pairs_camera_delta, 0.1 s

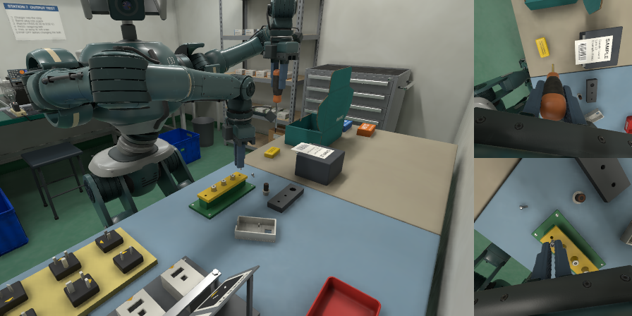R 7 12 730, 0 90 44, 34 41 -85, 7. L 129 -232 806, 0 90 43, 49 37 -79, 29. Base. Camera 413, -1 -90 -43

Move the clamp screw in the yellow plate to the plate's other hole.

R: position x=-1 y=+2 z=+1 rotation rx=+0.0 ry=-0.1 rz=-0.1 grip=-7 | L: position x=+0 y=+0 z=+0 grip=-29 | base forward=+0 left=+0 turn_left=+0.0
